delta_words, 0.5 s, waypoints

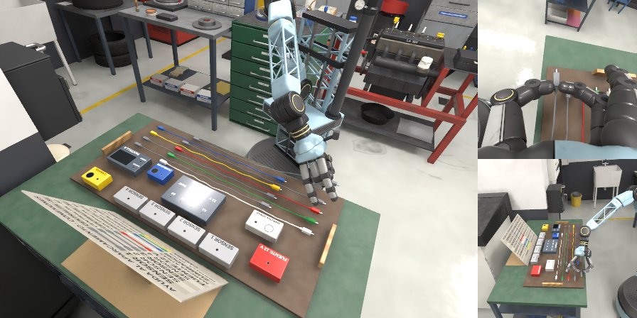R 328 622 572, 56 70 -44, -47 -17 -86, 5, tips 0 -17 158, 30 95 176, 0 11 160, -30 96 176. Base. Camera 704, 3 68 73, 100 -5 0

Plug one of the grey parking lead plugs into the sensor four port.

R left 108 up 27 near 22 tipnear 12 ccw 11 tipleft 21 close 5t500511493i500500499m500483489r500499500 B500500500
